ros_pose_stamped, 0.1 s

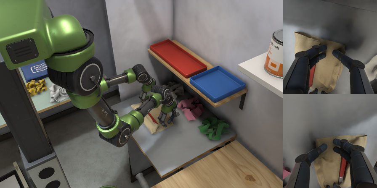R 527 -27 919, -14 0 -99, -99 -4 14, 14, tips 0 -15 145, 12 16 147, -12 16 146. L 530 183 919, -13 0 -99, 99 11 -13, 14, tips 0 15 144, 12 -16 146, -12 -16 146. Base. Camera -50 -884 1997, 35 68 -64, 86 -50 -7
right_pose: {position: {x: 0.5268, y: -0.0265, z: 0.9191}, orientation: {x: 0.720, y: -0.690, z: -0.052, w: 0.048}}
right_gripper: {position: 0.0142}
right_thumb: {thumb_x: 0.0000, thumb_y: -0.0154, thumb_z: 0.1448}
right_index: {index_x: 0.0115, index_y: 0.0162, index_z: 0.1467}
right_middle: {middle_x: -0.0115, middle_y: 0.0157, middle_z: 0.1465}
left_pose: {position: {x: 0.5304, y: 0.1832, z: 0.9187}, orientation: {x: -0.666, y: -0.743, z: 0.044, w: 0.051}}
left_gripper: {position: 0.0143}
left_thumb: {thumb_x: 0.0000, thumb_y: 0.0152, thumb_z: 0.1445}
left_index: {index_x: 0.0115, index_y: -0.0159, index_z: 0.1462}
left_middle: {middle_x: -0.0115, middle_y: -0.0165, middle_z: 0.1464}
base: {forward: 0.0000, left: 0.0000, turn_left: 0.000}

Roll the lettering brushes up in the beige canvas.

right_pose: {position: {x: 0.5337, y: -0.0272, z: 0.9184}, orientation: {x: 0.720, y: -0.690, z: -0.052, w: 0.049}}
right_gripper: {position: 0.0162}
right_thumb: {thumb_x: 0.0000, thumb_y: -0.0176, thumb_z: 0.1452}
right_index: {index_x: 0.0115, index_y: 0.0158, index_z: 0.1466}
right_middle: {middle_x: -0.0115, middle_y: 0.0160, middle_z: 0.1465}
left_pose: {position: {x: 0.5375, y: 0.1854, z: 0.9170}, orientation: {x: -0.666, y: -0.742, z: 0.044, w: 0.051}}
left_gripper: {position: 0.0188}
left_thumb: {thumb_x: 0.0000, thumb_y: 0.0193, thumb_z: 0.1458}
left_index: {index_x: 0.0115, index_y: -0.0165, index_z: 0.1460}
left_middle: {middle_x: -0.0115, middle_y: -0.0163, middle_z: 0.1464}
base: {forward: 0.0002, left: -0.0001, turn_left: 0.000}
